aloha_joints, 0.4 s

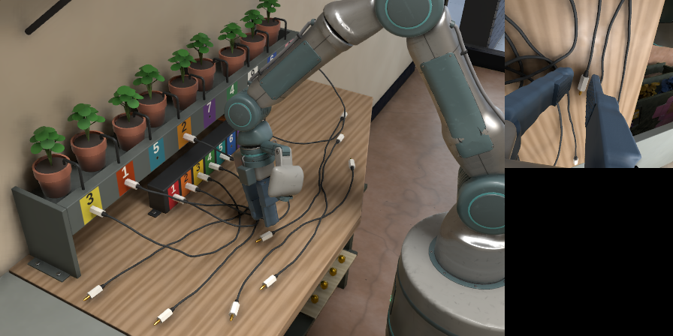R joints -12 24 114 11 56 -63, 433 129 46, -27 11 -96, -88 37 30, 24. Torso joints 60. Base. Camera -8 1009 886, 39 -71 -58, -87 -49 1
[-0.213, 0.424, 1.998, 0.200, 0.978, -1.096, 0.27, 0.060, 0.000, 0.000, 0.000]

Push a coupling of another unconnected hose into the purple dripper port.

[-0.230, 0.452, 2.028, 0.214, 0.920, -1.097, 0.20, 0.060, 0.000, 0.000, 0.000]
